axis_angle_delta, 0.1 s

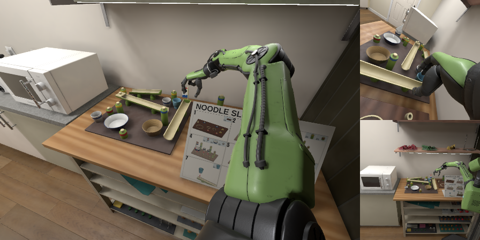R 516 -618 172, 14 4 -99, 97 22 15, 48, tips 15 15 124, 24 77 125, 6 78 125, -10 40 66. Base. Head -49 39. Camera 106 -65 552, 51 -58 -63, -75 -66 0

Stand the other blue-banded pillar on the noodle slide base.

position: 2.3 4.6 0.0; rotation: 0.00 0.00 1.00 4.0; gripper: 4.8; thumb: 0.0 0.0 0.0; index: 0.0 0.1 0.0; middle: 0.0 0.0 0.0; ring: 0.0 0.0 -0.1
base: 0.0 0.0 0.0
